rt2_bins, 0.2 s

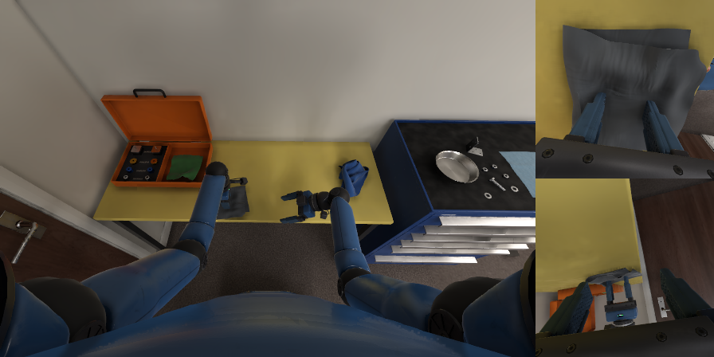R 480 -69 60, 6 82 -56, -100 7 0, 90. L 543 179 16, 1 0 -100, -100 -3 -1, 50. Base. Head 0 57. Camera 99 0 887, 54 0 -84, 0 -100 0

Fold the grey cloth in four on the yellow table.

0 128 128 128 128 128 128 10 126 128 128 128 129 104 118 128 128 128 128 128
